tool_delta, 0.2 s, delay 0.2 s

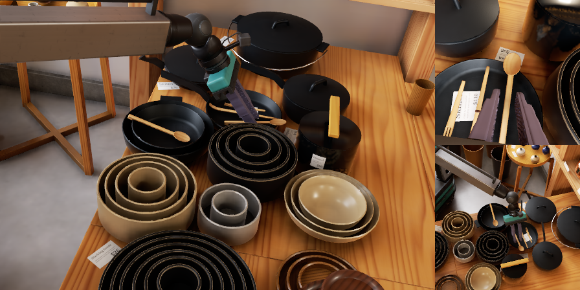R 157 753 1028, 58 81 -8, -15 0 -99, 26. Camera 787, 6 63 77, 100 -9 0

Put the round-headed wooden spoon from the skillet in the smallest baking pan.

R500500507500500500474
